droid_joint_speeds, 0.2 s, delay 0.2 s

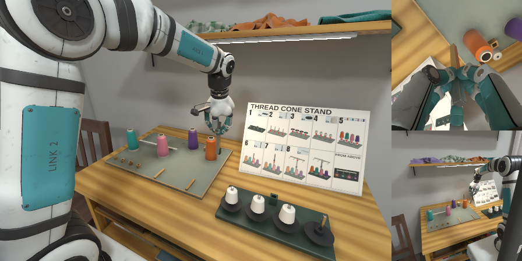R joints 12 11 97 8 60 -16, 611 -85 197, 23 7 -97, 97 1 23, 10, tips 0 -12 147, 12 -4 146, 7 11 147, -8 11 146, -11 -3 147. Torso joints 524. Base. Camera 11 -301 490, 80 43 -42, 46 -89 -3

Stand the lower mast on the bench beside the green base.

[0.39, 0.22, -0.17, 0.01, 0.05, -0.36, 1.00, 0.000, 0.000, 0.000, -0.006, -0.001, -0.001, 0.006, -0.001, 0.000, -0.006, -0.002, 0.000, 0.000, 0.000, 0.000, 0.000, 0.000, 0.000, 0.00]
